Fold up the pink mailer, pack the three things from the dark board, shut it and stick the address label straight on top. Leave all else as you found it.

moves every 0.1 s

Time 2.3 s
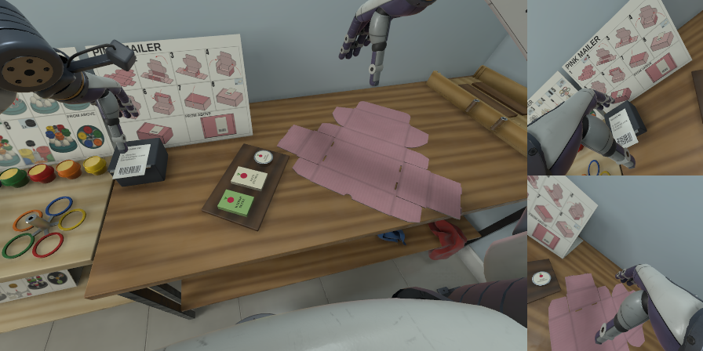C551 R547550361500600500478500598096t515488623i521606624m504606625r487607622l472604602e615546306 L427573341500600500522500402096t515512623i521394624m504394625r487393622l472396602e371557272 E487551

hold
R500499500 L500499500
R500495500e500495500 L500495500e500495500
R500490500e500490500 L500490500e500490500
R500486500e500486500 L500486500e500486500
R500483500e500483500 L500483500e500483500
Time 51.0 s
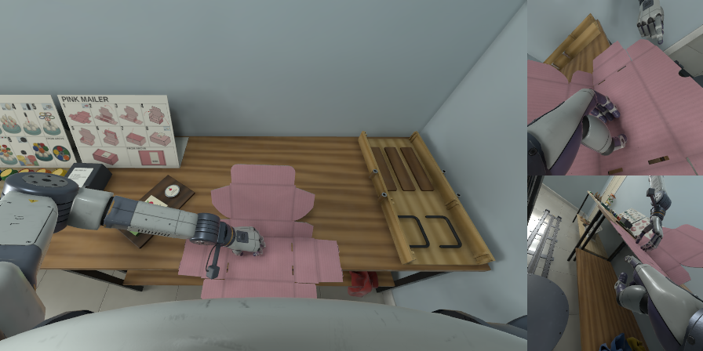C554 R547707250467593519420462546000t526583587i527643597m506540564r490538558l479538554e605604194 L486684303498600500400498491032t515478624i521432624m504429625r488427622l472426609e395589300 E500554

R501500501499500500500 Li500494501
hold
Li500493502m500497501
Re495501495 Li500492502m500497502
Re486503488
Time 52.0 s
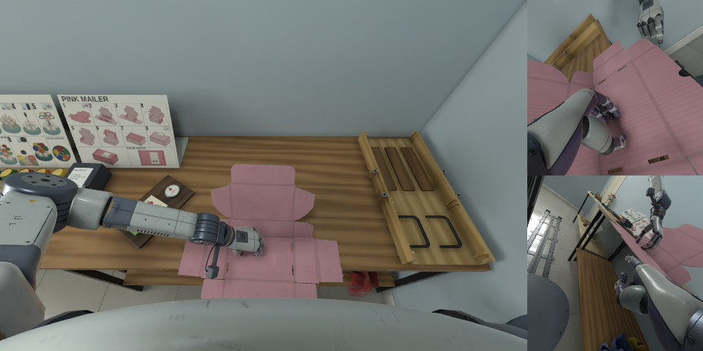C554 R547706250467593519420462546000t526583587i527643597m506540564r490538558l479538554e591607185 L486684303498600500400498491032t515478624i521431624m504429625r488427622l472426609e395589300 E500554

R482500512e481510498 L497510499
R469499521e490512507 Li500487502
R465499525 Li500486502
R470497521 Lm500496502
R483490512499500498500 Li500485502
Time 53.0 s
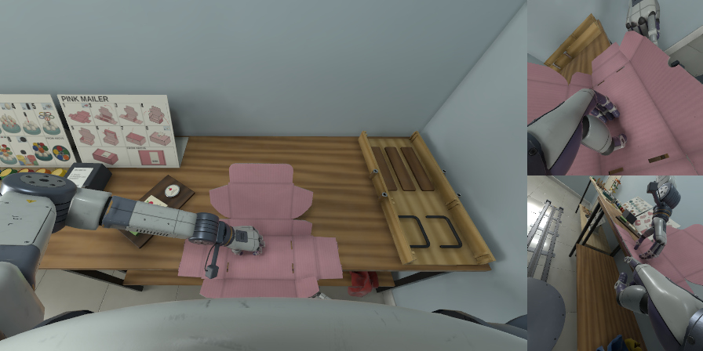C554 R531692260480597512417476550000t526583587i527642599m506540564r490538559l478538554e594605185 L486683303499600501400499491033t515478624i520431625m504429625r488427622l472426609e394589299 E500554

R498469517493501488500i496506492r500499500e474506490 Li502482502
R498471522492502486500i498505493e464517495
R499475527491502486500i500504494e464526507 Li502482502m500495502
R500480530491501486500i501503495l501501499 Li502481502
R501486532491499486500i500502497
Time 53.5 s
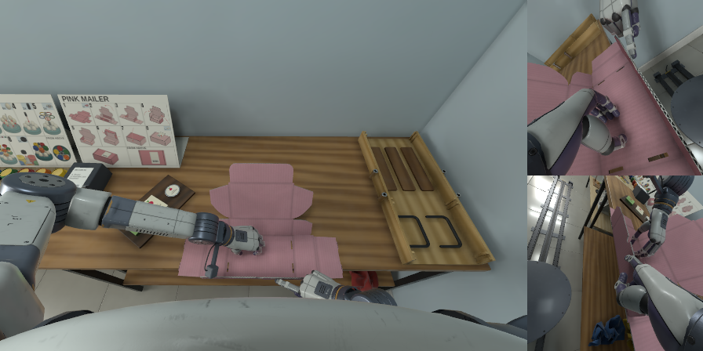C554 R531679270504600498415504552000t526583587i528645595m506540564r490537559l478537555e579615186 L486683303499600501400499491035t515478624i520430625m504427625r488427622l472426609e395589300 E500554

R501492533491498485500i498501500l501501499
R501498532490497484500i494497505l501500500 Li503481502
R501503529490497485500i491497505 Lm499497502
R501504521493498489500i490493508
R502503509i490496505
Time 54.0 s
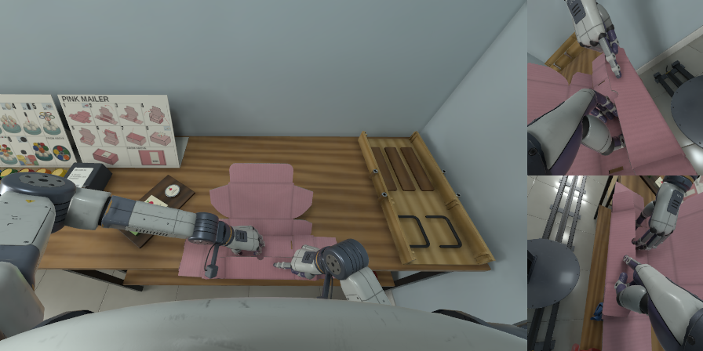C554 R532676284527595486415530544000t526583587i531643597m506540564r490537559l479538554e572630209 L486683303499600501400499491036t515478624i521428626m504427626r488427622l472426609e394589300 E500554

R503500493500504499500i491504495e496496488 Li503482500
R503495479502506503500i491504495e499486466 Lm500498501
R503494470503507504500i491504495 Li503483500
R502497467502506504500i494503495 L499511498499500503500m500498501
R503502466501504503500i499503495
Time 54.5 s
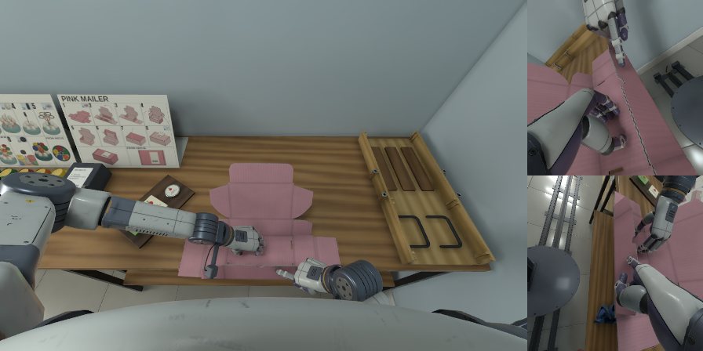C554 R532674272520597488417523551000t526583587i521647593m506540564r490537559l479538554e574621193 L486683303499600500400499491037t515478624i522426626m504428626r488427622l472426609e394589300 E500554

R504507468501502502500i506503495 Li501486501m500498501
R503507479i510503496
Ri506501499 Li500487501
Ri501499501
Ri498498503 Li500488501
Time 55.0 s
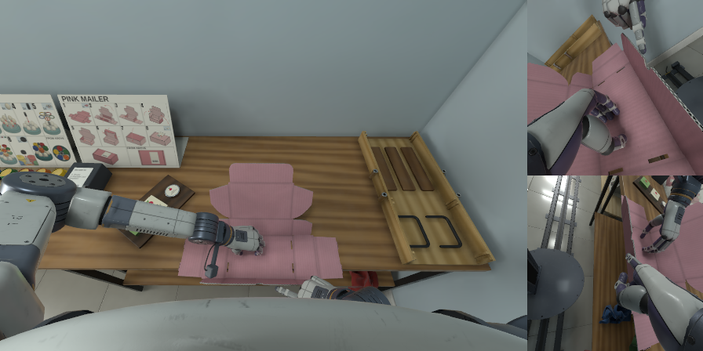C554 R533676263518598489417521552000t526583587i529648591m506540564r490537559l479538554e576613184 L486683303499600500400499491036t515478624i522426626m504428626r488427622l472426609e394588300 E500554

Ri498497504 Lm500498500
Ri499496505 Li500489501
Ri500498503
R501501501i500499501 Li500489501m501499501
Li500490501
hold
